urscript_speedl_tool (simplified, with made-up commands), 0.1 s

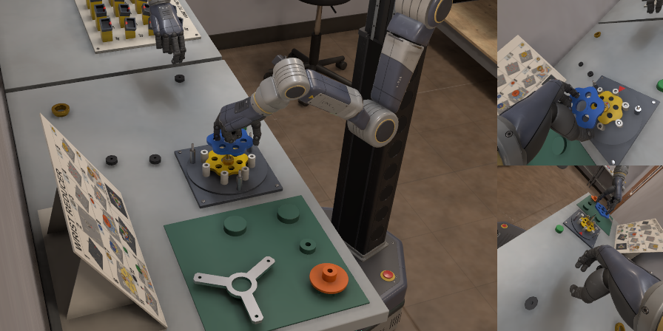R -165 992 1706, 0 100 0, 42 0 -91, 37, tips 15 21 124, 24 73 125, 6 73 125, -10 41 66, -22 39 59. L 10 990 1327, 1 99 16, 100 0 -7, 50, tips 15 -2 125, 15 -89 125, 6 -45 63, -10 -42 56, -22 -41 51. Base. Camera 1125, 2 63 78, 100 -4 0

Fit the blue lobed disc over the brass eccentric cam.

right: speedl(in_tool([0.000, 0.000, 0.000, 0.00, 0.00, 0.00]), a=5)
right: rq_move(158)
right: set_thumb([0.000, 0.000, 0.000])
right: set_index([0.000, 0.000, 0.000])
right: set_middle([0.000, 0.000, 0.000])
right: set_ring([0.000, 0.000, 0.000])
right: set_little([0.000, 0.000, 0.000])
left: speedl(in_tool([0.076, -0.021, 0.094, -0.05, -0.02, 0.26]), a=5)
left: rq_move(163)
left: set_thumb([0.000, 0.000, 0.000])
left: set_index([0.000, 0.000, 0.000])
left: set_middle([0.000, 0.000, 0.000])
left: set_ring([0.000, 0.000, 0.000])
left: set_little([0.000, 0.000, 0.000])
set_base([0.000, 0.000, 0.00])
